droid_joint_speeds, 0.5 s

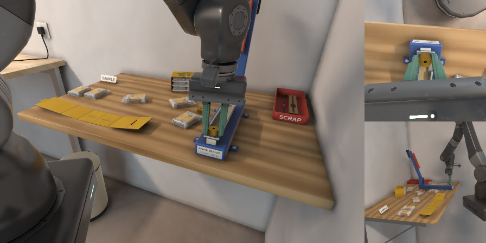R joints -25 32 106 0 42 141, 444 108 69, 0 0 -100, -90 43 0, 24. Torso joints 470. Base. Camera 291 -281 309, 18 86 -47, 98 -20 1

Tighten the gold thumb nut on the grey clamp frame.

[0.00, 0.00, 0.00, -0.01, 0.00, 0.71, 0.66, 0.000, 0.000, 0.000, 0.000]
